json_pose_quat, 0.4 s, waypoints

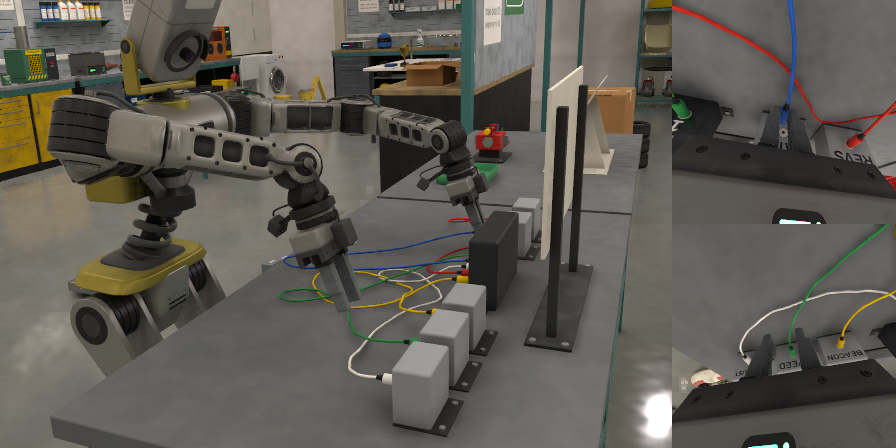R 526 -236 96, 34 0 -94, 0 100 0, 31. L 601 305 49, 34 0 -94, 0 100 0, 12. Base. Camera 916 -1090 491, -41 87 -29, 91 41 -4
{"right": {"position": [0.526, -0.236, 0.096], "rotation": [0.175, 0.000, 0.985, -0.001], "gripper": 0.031}, "left": {"position": [0.601, 0.305, 0.049], "rotation": [0.174, -0.001, 0.985, 0.001], "gripper": 0.012}, "base": [0.000, 0.000, 0.000]}

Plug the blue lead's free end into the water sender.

{"left": {"position": [0.603, 0.311, 0.048], "rotation": [0.174, -0.002, 0.985, 0.001], "gripper": 0.000}}
